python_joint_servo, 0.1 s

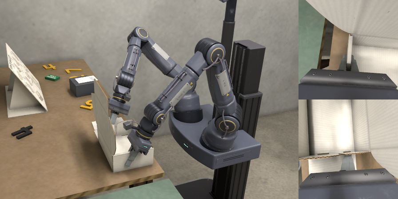R joints 19 40 50 108 -74 35 -23, 524 -38 50, 47 35 -81, 87 -1 49, 0. L joints -36 29 -44 109 10 18 -15, 534 227 38, 50 -1 -87, -2 -100 0, 9. Torso joints 403. Base. Camera 905 1285 844, -36 -83 -43, -92 39 2
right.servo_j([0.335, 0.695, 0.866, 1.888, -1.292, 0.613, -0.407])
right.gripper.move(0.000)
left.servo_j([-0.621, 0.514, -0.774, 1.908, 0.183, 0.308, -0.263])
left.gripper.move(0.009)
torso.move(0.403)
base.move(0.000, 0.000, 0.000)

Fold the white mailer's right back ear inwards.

right.servo_j([0.142, 0.707, 0.760, 1.874, -1.444, 0.678, -0.180])
left.servo_j([-0.625, 0.516, -0.778, 1.908, 0.183, 0.307, -0.259])
left.gripper.move(0.000)
